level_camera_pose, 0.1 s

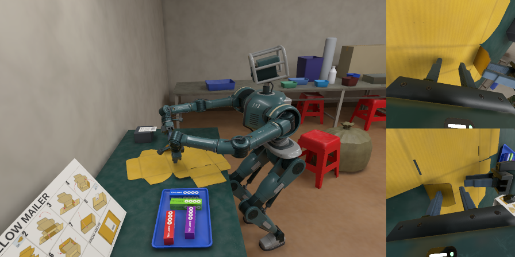R -149 608 1200, 19 80 -58, 26 -61 -75, 42. L -127 643 1099, -14 82 56, -19 -58 80, 41. Base. Camera 672, -1 39 92, 100 4 0
R463652550519580442526439425042 L468661525486582556481442580041 B500500500

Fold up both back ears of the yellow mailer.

R464657547518581444526441423042 L468662525487582556481442579042
